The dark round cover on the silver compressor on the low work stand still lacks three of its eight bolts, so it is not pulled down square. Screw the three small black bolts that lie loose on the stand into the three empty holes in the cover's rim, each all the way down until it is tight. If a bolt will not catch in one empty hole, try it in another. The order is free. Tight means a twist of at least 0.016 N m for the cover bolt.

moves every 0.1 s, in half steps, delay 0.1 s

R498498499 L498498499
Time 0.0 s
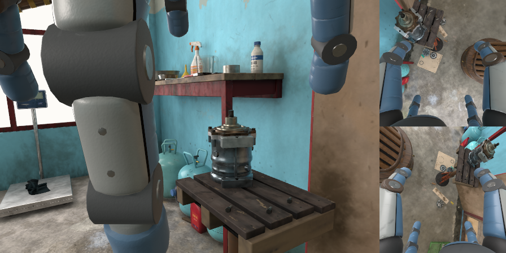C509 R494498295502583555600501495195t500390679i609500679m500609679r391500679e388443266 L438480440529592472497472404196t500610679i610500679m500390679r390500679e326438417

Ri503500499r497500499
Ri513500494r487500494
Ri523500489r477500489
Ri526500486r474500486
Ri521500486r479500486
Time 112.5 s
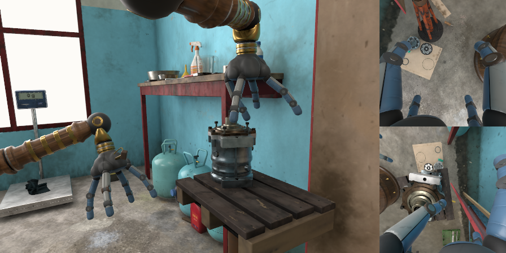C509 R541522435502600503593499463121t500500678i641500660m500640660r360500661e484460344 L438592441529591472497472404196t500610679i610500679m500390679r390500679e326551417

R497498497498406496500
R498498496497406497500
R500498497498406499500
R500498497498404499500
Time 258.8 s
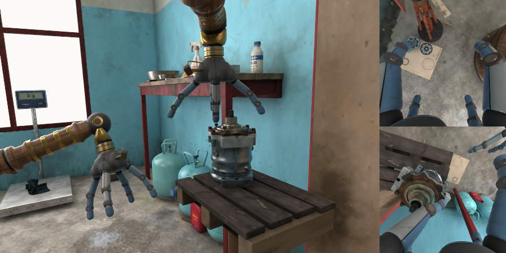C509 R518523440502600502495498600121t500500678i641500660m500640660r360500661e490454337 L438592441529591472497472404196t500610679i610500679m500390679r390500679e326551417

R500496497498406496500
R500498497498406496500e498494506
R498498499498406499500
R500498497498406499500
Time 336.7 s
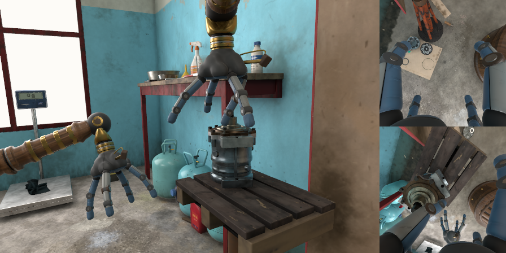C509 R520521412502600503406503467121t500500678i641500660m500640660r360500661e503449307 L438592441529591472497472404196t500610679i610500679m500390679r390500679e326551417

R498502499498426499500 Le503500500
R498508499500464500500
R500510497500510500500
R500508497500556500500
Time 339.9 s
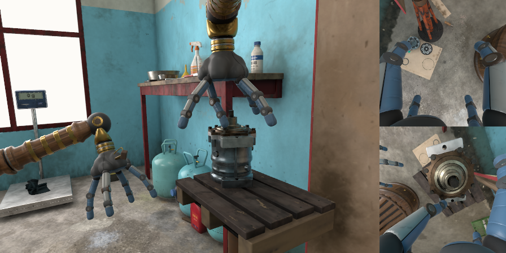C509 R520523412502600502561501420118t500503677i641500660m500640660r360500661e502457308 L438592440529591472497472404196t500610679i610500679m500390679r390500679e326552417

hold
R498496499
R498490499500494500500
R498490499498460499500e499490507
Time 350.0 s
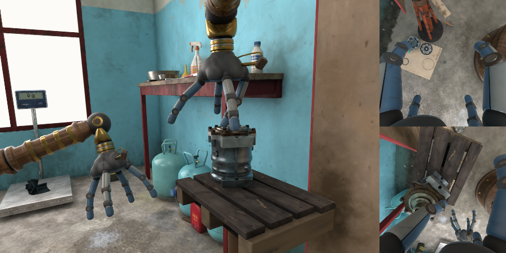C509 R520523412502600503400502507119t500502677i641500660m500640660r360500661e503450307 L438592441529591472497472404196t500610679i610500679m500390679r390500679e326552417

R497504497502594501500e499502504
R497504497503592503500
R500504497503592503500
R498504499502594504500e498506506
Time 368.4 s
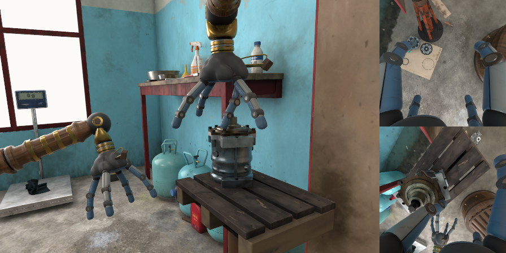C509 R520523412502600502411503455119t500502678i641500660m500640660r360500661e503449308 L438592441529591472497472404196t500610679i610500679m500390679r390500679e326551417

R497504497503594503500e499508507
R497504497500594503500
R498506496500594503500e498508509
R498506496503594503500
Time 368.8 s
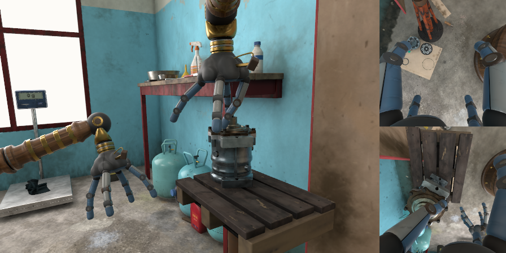C509 R520523412503600502403502524119t500502678i641500660m500640660r360500661e503450308 L438592441529591472497472404196t500610679i610500679m500390679r390500679e326550417

R497504497503592503500e500508500
R497504497500592503500
R498504499500596503500
R498504499502598501500e497508503
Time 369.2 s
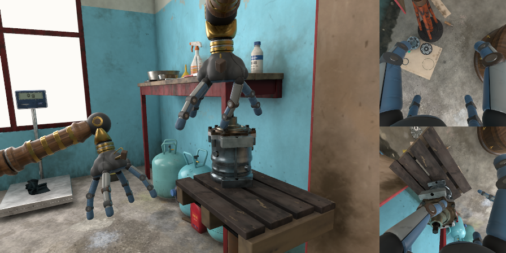C509 R520523412503600502449500586118t500503677i641500660m500640660r360500661e503451308 L438592440529592472497472404196t500610679i610500679m500390679r390500679e326553417

R498504499503596503500
R498504499503596503500e497510503
R500504497503598503500
R498504499502598501500e498508506
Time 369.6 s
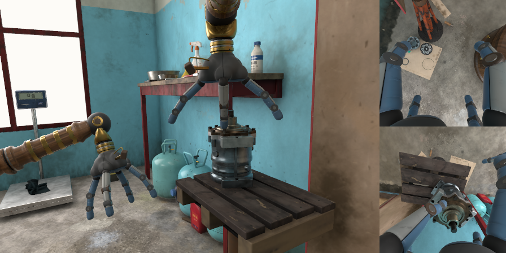C509 R520523412502600502520498598119t500502677i641500660m500640660r360500661e502452308 L438592441529591472497472404196t500610679i610500679m500390679r390500679e326551417

R498504499502596501500
R500504497503596503500e499512504
R500504497503598503500
R500504497503598503500e499510504
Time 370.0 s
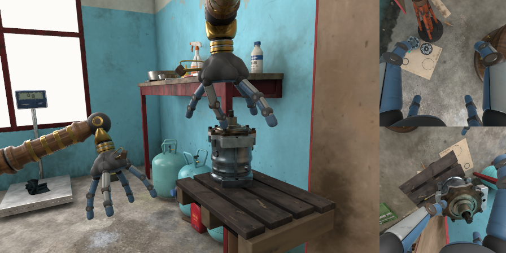C509 R520523412502600502580497559118t500502677i641500660m500640660r360500661e502453308 L438592441529591472497472404196t500610679i610500679m500390679r390500679e326551417

R498504499502596504500
R498504499500596503500e496512507
R497504497502598501500
R497504497502598501500e499508502
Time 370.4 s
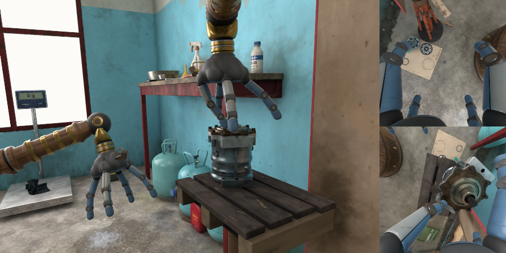C509 R520524412502600501600498490118t500503677i641500660m500640660r360500661e502455308 L438592440529591472497472404196t500610679i610500679m500390679r390500679e326551417

R500504497503596503500
R500502497503596503500
R498502496502582501500
R497504497500544500500
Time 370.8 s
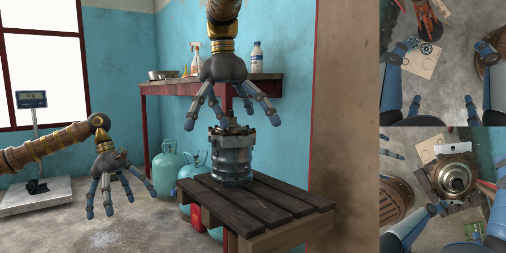C509 R520524412502600502569500427117t500503677i641500660m500640660r360500661e502457308 L438592440529591472497472404196t500610679i610500679m500390679r390500679e326552417

R496504499500514500500
hold
hold
R498502499
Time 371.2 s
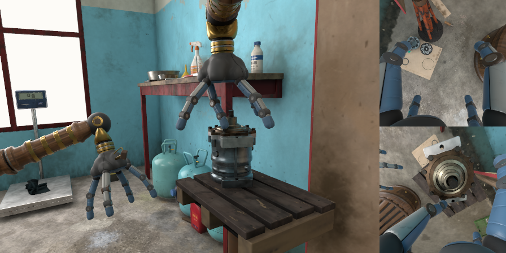C509 R520524412502600502559501419117t500504677i641500660m500640660r360500661e502459308 L438592440529591472497472404196t500610679i610500679m500390679r390500679e326552417

R498496499
R498490499500494500500
R498490499500460500500e500486503
R497494497498424499500e500484503
R498496496500408497500
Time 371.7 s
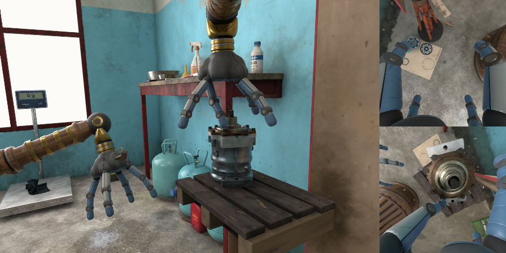C509 R520523412501600502569500428120t500500678i641500660m500640660r360500661e502457308 L438592441529591472497472404196t500610679i610500679m500390679r390500679e326552417

R498500499500404497500e502488501
R501498498497404497500
R501496498497404497500
R498498499498404499500e499496504
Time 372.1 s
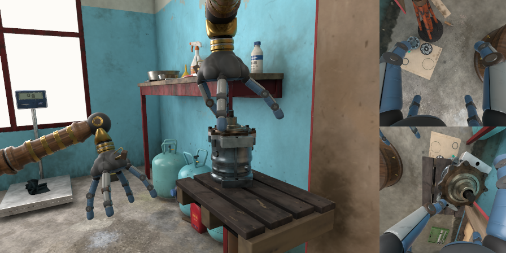C509 R520522412502600502600498492121t500500678i641500660m500640660r360500661e502454308 L438592441529592472497472404196t500610679i610500679m500390679r390500679e326552417

R497500497498406499500
R497498497498406499500e499496504
R498498499497406497500
R501498498498406496500e500490503
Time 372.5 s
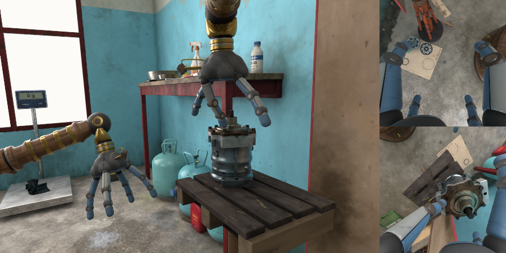C509 R520522412502600502579498561121t500500678i641500660m500640660r360500661e502453308 L438592441529591472497472404196t500610679i610500679m500390679r390500679e326551417

R498500499498404499500
R500496497498404499500
R498498499498406499500e499496504
R498498499498406496500
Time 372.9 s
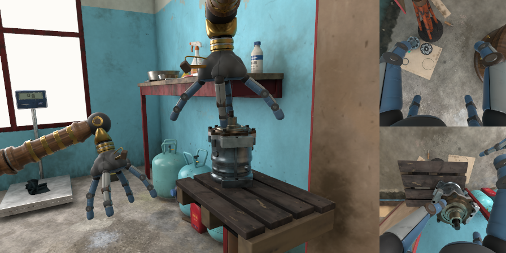C509 R520522412502600502518498598121t500500678i641500660m500640660r360500661e502452308 L438592441529591472497472404196t500610679i610500679m500390679r390500679e326552417

R500498497498406496500e500494500
R500500497498406499500
R500498497498408499500e499496507
R498498499498408499500 Le502496501
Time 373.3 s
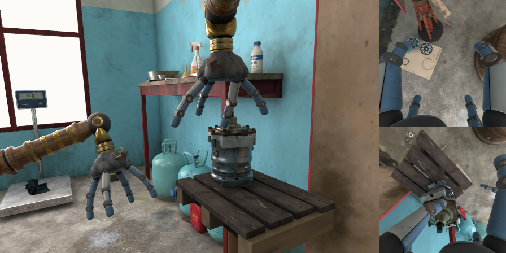C509 R520523412503600502456499590121t500500678i641500660m500640660r360500661e503451307 L438592441529591472497472404196t500610679i610500679m500390679r390500679e326552417

R498498499500408497500e500494503
R498500499498410496500
R501494498498410496500
R500498497498410499500e499500507
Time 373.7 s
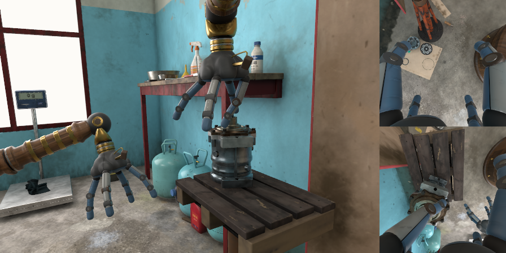C509 R520522412503600502405502531121t500500678i641500660m500640660r360500661e503449307 L438592440529591472497472404196t500610679i610500679m500390679r390500679e326552417

R500500497498410499500
R498498499498408499500e499498502
R498498499498408499500
R498500499500420497500
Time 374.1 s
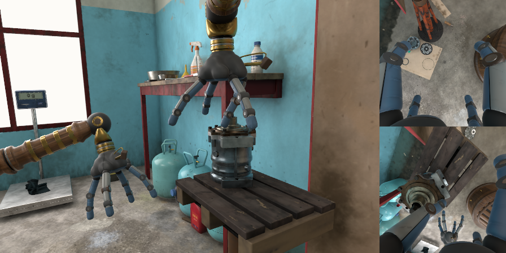C509 R520523412502600502407502462121t500500678i641500660m500640660r360500661e503449307 L438592441529592472497472404196t500610679i610500679m500390679r390500679e326551417

R498508499500456497500e499502502
R500510497500500500500
R500506497502548501500
R500506497502580501500e499510502
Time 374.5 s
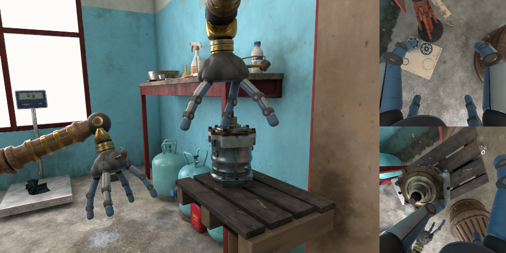C509 R520523412502600502427503431120t500501678i641500660m500640660r360500661e503449308 L438592441529591472497472404196t500610679i610500679m500390679r390500679e326551417

R497506497502592501500
R497504497502594501500e499508502
R497504497502594504500
R500504497502594504500e498510506
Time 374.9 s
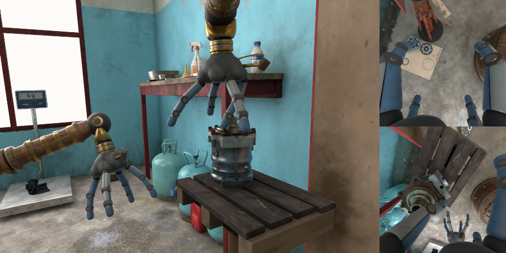C509 R520523412503600502400503491119t500502678i641500660m500640660r360500661e503450307 L438592440529592472497472404196t500610679i610500679m500390679r390500679e326552417

R500504497503594503500
R498504496502592501500e499506502
R497504497500592503500
R498504499502594504500e498510506
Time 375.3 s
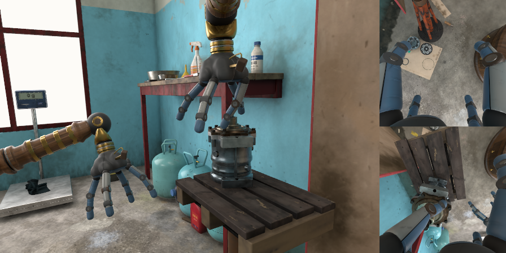C509 R520524412503600502418501558118t500502677i641500660m500640660r360500661e503451307 L438592440529592472497472404196t500610679i610500679m500390679r390500679e326552417

R498504499503596503500
R497504497502596501500e498510506
R498504499502596501500
R498504499503596503500e499508504
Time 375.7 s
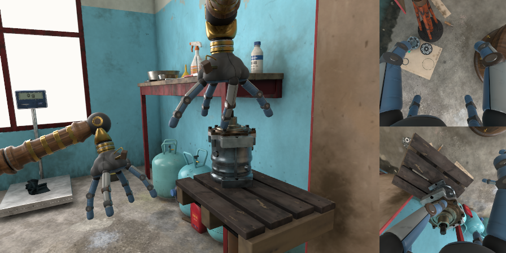C509 R520524412503600502477499597118t500502677i641500660m500640660r360500661e502452308 L438592440529592472497472404196t500610679i610500679m500390679r390500679e326551417

R498504499503596503500
R498504499503598503500e499508504
R498504499502598501500
R498504499502596501500
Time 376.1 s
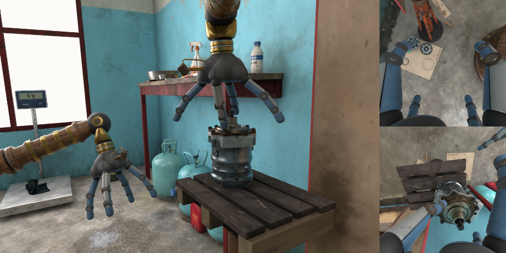C509 R520524412502600502548497588118t500502677i641500660m500640660r360500661e502453308 L438592441529592472497472404196t500610679i610500679m500390679r390500679e326552417

R500504497503596503500e499510502
R500504497503596503500
R500504497503596503500
R498504499503596503500e497516503
